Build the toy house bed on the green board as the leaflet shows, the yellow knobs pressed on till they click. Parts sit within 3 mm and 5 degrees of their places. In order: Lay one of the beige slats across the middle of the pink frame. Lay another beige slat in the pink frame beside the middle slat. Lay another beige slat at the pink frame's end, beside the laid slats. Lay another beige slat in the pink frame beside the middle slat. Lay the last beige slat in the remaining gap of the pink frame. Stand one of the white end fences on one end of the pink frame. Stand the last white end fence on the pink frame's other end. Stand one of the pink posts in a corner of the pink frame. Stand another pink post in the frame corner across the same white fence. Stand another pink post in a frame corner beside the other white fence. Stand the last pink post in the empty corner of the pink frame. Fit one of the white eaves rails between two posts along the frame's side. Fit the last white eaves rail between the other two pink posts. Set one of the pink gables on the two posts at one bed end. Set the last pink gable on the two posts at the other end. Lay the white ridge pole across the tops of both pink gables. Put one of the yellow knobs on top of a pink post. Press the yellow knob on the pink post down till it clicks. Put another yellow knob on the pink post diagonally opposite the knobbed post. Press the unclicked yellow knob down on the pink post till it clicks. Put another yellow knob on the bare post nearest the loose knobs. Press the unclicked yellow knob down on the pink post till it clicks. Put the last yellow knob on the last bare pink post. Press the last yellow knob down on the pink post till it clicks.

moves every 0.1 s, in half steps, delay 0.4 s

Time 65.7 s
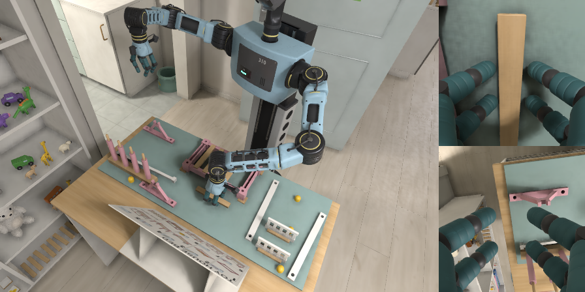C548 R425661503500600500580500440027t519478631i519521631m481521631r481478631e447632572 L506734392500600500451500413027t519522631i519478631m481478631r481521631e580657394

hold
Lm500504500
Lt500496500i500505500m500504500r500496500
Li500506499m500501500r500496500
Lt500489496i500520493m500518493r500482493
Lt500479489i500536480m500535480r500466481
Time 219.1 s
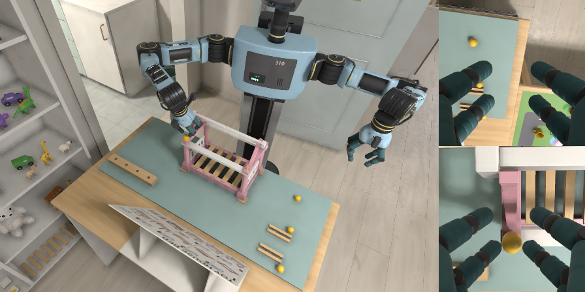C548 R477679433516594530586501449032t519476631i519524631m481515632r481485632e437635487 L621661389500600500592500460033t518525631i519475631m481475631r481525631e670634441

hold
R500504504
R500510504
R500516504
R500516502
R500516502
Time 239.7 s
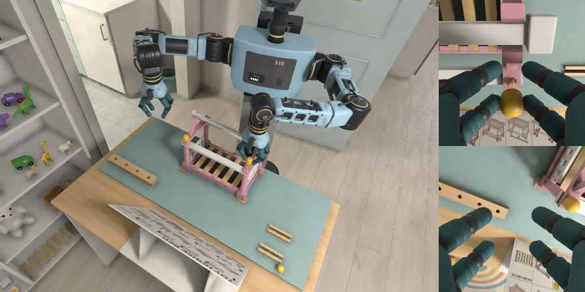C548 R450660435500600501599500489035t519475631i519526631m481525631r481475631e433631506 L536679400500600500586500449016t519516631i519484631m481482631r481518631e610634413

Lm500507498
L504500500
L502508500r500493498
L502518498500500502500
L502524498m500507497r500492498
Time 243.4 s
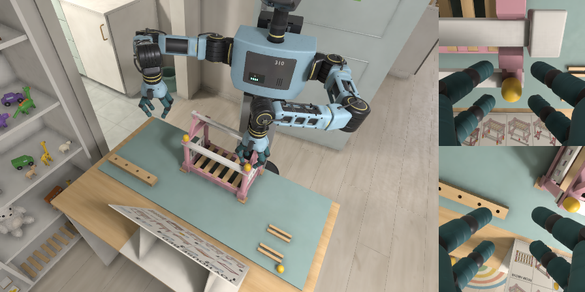C548 R449660436500600500599500488035t519475631i519526631m481525631r481475631e433631506 L535681400499600500586501449032t519524631i519476631m481476631r481524631e611636413

hold
Lm500509501r500491501
Lm500511499r500489499
Lm500509499
L502498502
Lr500497500
hold
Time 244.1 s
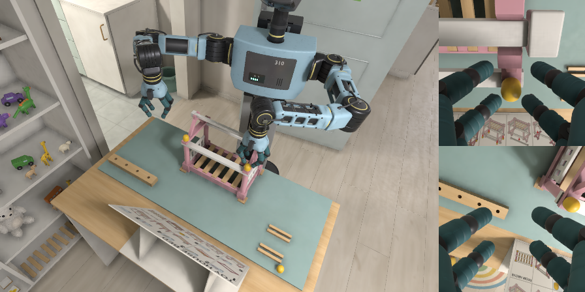C548 R449660436500600500599500488035t519475631i519526631m481525631r481475631e433631506 L535681400499600500586501449032t519524631i519476631m481485632r481515632e611635413

hold
L502504502
L502508504e500500500
L504514504e500498500
L504516502e502502500
L504514502
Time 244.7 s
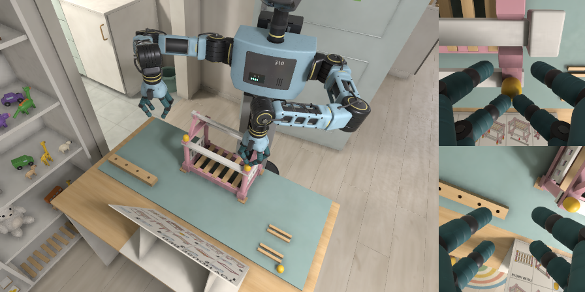C548 R449660436500600500599500488035t519475631i519526631m481525631r481475631e433631506 L535681400499600500586501449032t519524631i519476631m481492631r481508631e611635413

hold
L502508500m500501501
L502504500
L502504502502500500500
L504504502r500499500
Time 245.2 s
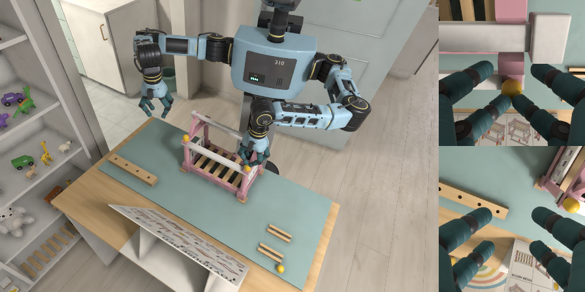C548 R449660436500600500599500488035t519475631i519526631m481525631r481475631e433631506 L535682400499600500586501449032t519524631i519476631m481492631r481508631e611635413

L504504502
hold
hold
L502484502r500499500
L502458502r500500499
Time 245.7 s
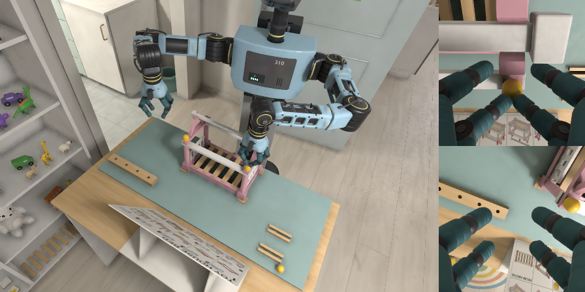C548 R449660436500600500599500488035t519475631i519526631m481525631r481475631e433631505 L535682400498600500586501449032t519524631i519476631m481492631r481509631e611635413

L502424502t500502500i500498500m500498500r500503500
L504400502t500505500i500496500m500485499r500516500
L504400504t500502500i500499500m500483499r500517500
L504416504t500499500
L504448502r500507500
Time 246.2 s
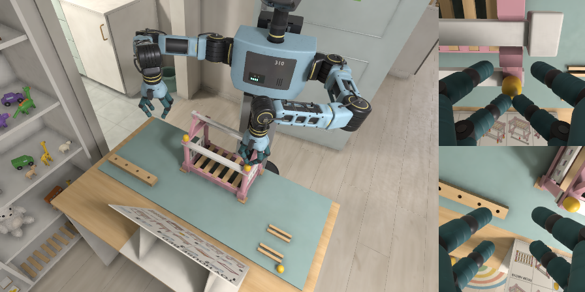C548 R449661435500600501599500489035t519475631i519526631m481525631r481475631e433631506 L535675400499600500586501449034t519525631i519475631m481492632r481510631e611633413

L502474502
hold
hold
hold
hold
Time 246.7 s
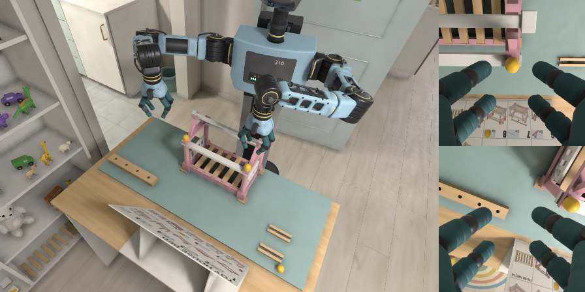C548 R449660436500600500599500488035t519475631i519526631m481525631r481475631e433631506 L535662400499600500586501449035t519525631i519474631m481476631r481525631e609627414

B500501494
B500502484
B499504472
B499506461
B499507450
L504498502 B500508441
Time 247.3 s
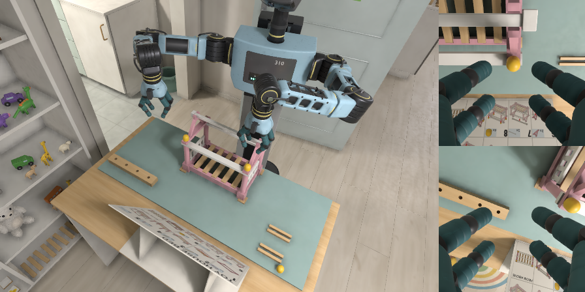C548 R448660438500600501599500487035t519475631i519526631m481525631r481475631e433631508 L534661400499600500585501447035t519525631i519474631m481475631r481525631e607627413

B499509433
B499510427
B499511422
B499512420
B499512419
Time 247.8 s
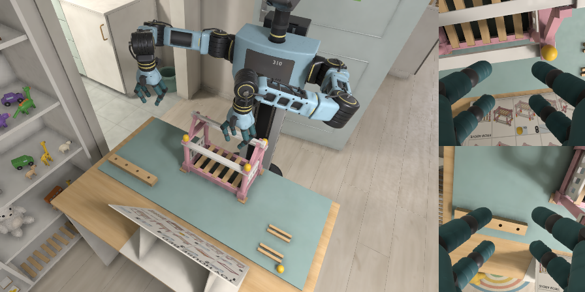C548 R440660460500600500595500468035t519475631i519526631m481525631r481475631e438631532 L516661407499600501574501432035t519525631i519474631m481475631r481525631e591627406

B499511420
B500511423
B500510428
B499509434
B499508441
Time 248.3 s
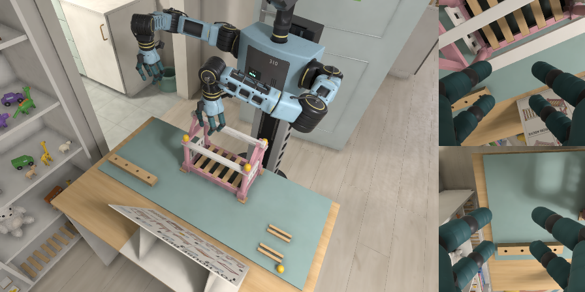C548 R435660496500600500582500442035t519475631i519526631m481525631r481475631e454631565 L494661423499600501551501414035t519525631i519474631m481475631r481525631e565627401

B499507451
B499505461
B499504473
B500502485
hold
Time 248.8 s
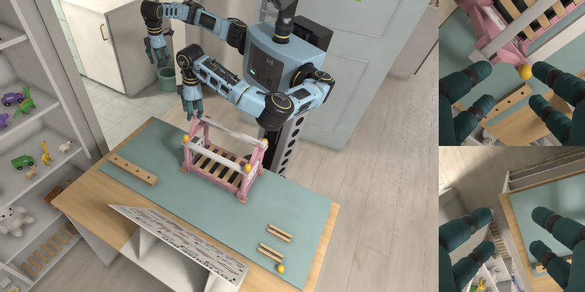C548 R439660525500600500566500425035t519475631i519526631m481525631r481475631e473631588 L479661441499600501530501405035t519525631i519474631m481475631r481525631e543627402

hold
hold
hold
L515482483500488500500e514478489
L527470465500472500500e525468479
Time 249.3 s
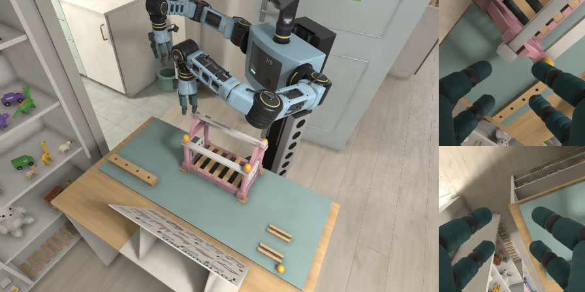C548 R440660531500600500562500422035t519475631i519526631m481525631r481475631e478631592 L476661445499600501525501403035t519525631i519474631m481475631r481525631e538627403

L543474436500446500500e550476454
L560490411500426500500e566490439
L570508395500414498500
L575522389502408498500
L575532387502406498500
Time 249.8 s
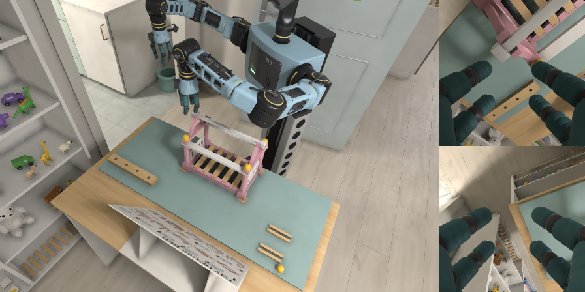C548 R440661531500600500562500422035t519475631i519526631m481525631r481475631e478631592 L479658440499600501538501407035t519525631i519474631m481475631r481525631e542623400

L577538387502404498500
L577542387500404498500
L577546387500404496500
L575548389500404496500e603520468
L575550389500406496500
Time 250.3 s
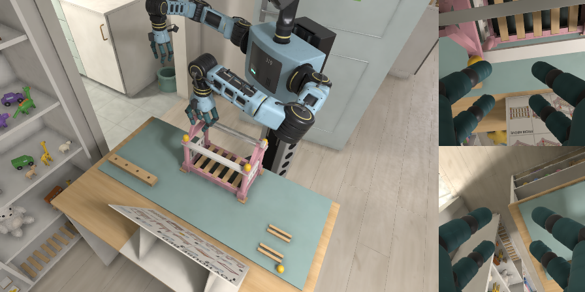C548 R440660531500600500562500422035t519475631i519526631m481525631r481475631e478631592 L495663416498600501589502454035t519525631i519474631m481475631r481525631e561626385

L575550389500406498500
L575552389500406498500
L577552389500406498500
L575554389498406498500
L575554389498406498500
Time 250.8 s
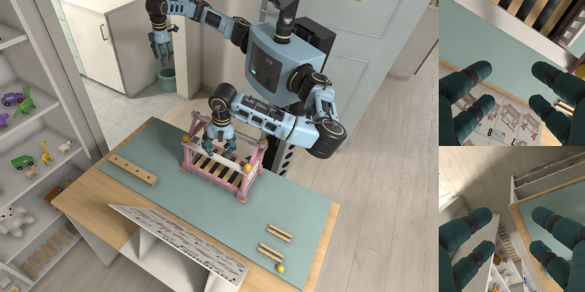C548 R440660531500600500562500422035t519475631i519526631m481525631r481475631e478631592 L509672395499600501599501514035t519525631i519474631m481475631r481525631e583631379

L575556389498406498500
L575556389498404498500
L575558389498406500500
L575560389498406500500
L575562389498406500500
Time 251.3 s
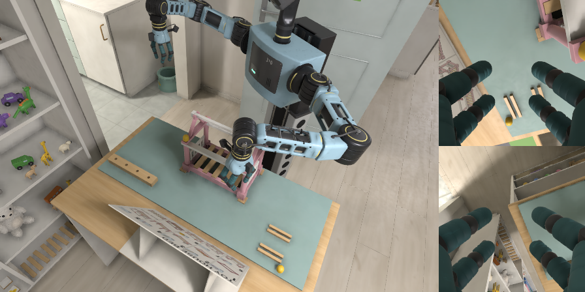C548 R441660531500600500562500422035t519475631i519526631m481525631r481475631e478631592 L524684373500600501569499573034t519525631i519474631m481475631r481525631e601636379

L576564391498406498500
L574568391498406498500
L574572391498406500500
L572576391498406500500
L570586393498408500500
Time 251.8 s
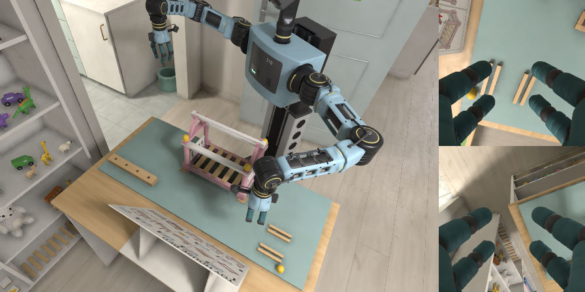C548 R441660531500600500562500422035t519475631i519526631m481525631r481475631e478631592 L540696350500600501507499600034t519525631i519474631m481475631r481525631e610638381

L566592401496416500500
L551592424496436500500
L534584451496458500500
L517558475496478500500
hold
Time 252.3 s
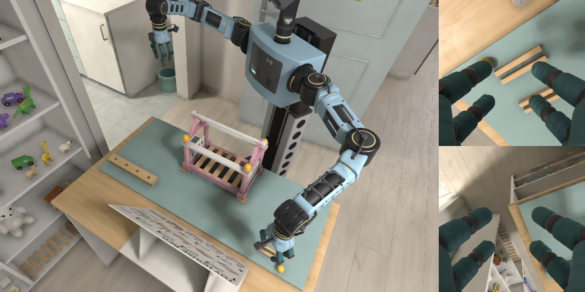C548 R441660530500600500562500422035t519475631i519526631m481525631r481475631e478631592 L555713327500600502444498583034t519525631i519474631m481475631r481525631e607642380

hold
hold
hold
hold
hold
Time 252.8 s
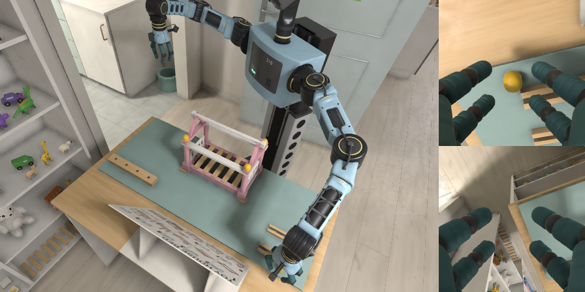C548 R441660530500600500562500422035t519475631i519526631m481525631r481475631e478631592 L559725321500600500429500571034t519525631i519474631m481475631r481525631e602645380

hold
L498498504e496496498
Le492492496
hold
L498498502
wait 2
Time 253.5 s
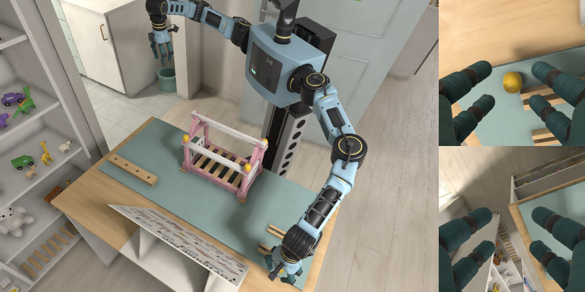C548 R441660530500600500562500422035t519475631i519526631m481525631r481475631e478631592 L559725321500600500430500571034t519525631i519474631m481475631r481525631e602645380

hold
L502518502
L502538500
L502548502
L500542502
L500530502
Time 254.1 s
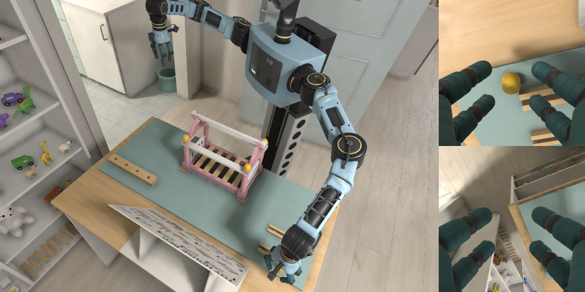C548 R441660530500600500562500422035t519475631i519526631m481525631r481475631e478631592 L558725321500600500430500571034t519525631i519474631m481475631r481525631e601644379

L500518502
hold
L502502502
hold
hold
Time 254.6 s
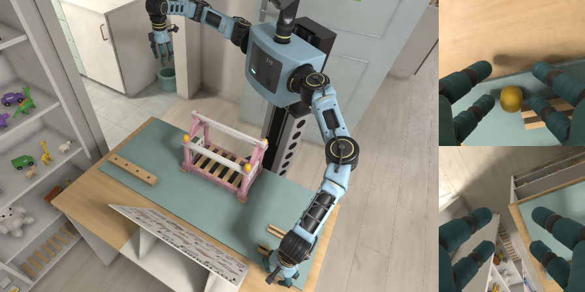C548 R441660530500600500562500422035t519475631i519526631m481525631r481475631e478631592 L558733321500600500430500571034t519525631i519474631m481475631r481525631e598648379

hold
Lt500496500i500506500m500504500r500495500
hold
Lt500496500i500506500m500504500r500495500
Lt500496500i500506499m500504500r500494499
Lt500496501i500504500m500504501r500496500
Lt500500501i500502499m500501500r500499499
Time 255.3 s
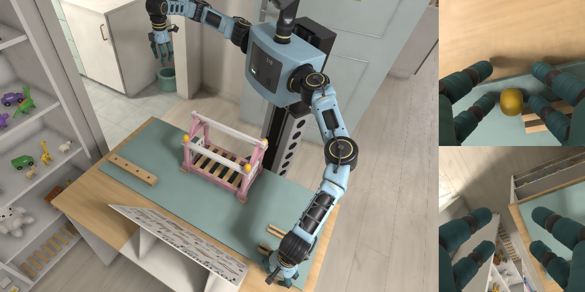C548 R441660530500600500562500422035t519475631i519526631m481525631r481475631e478631592 L559734321500600500430500571027t519522631i519479631m481478631r481522631e598648379

Lt500494497i500512496m500511496r500488496
Lt500486494i500523490m500522490r500477490
L500494502t500483492i500525487m500526487r500473487
L500470504t500489495i500517491m500525489r500475488
L498438506500502500500t500507504i500486506m500501501r500501501
